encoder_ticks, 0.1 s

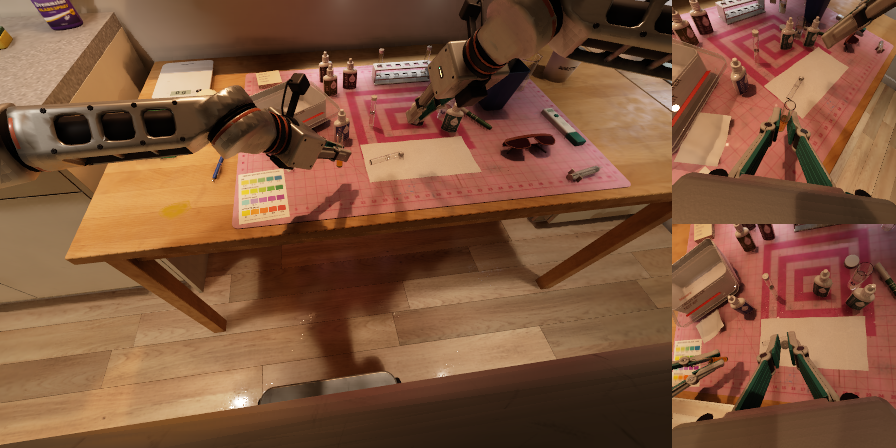R joints 106 53 -91 111 -130 78 -151, 672 -249 145, 50 17 -85, 20 -98 -8, 14. L joints 96 24 -96 103 -138 45 -154, 636 -78 91, 42 -64 -64, -83 -55 0, 12. Torso joints 192. Camera 177 -9 503, 55 -7 -83, -13 -99 0
3253,2653,1007,3306,569,2940,332,14,3135,2327,956,3223,480,2564,298,12,192

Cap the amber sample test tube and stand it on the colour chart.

3283,2596,1035,3313,606,2971,349,0,3175,2306,926,3194,562,2515,263,0,192
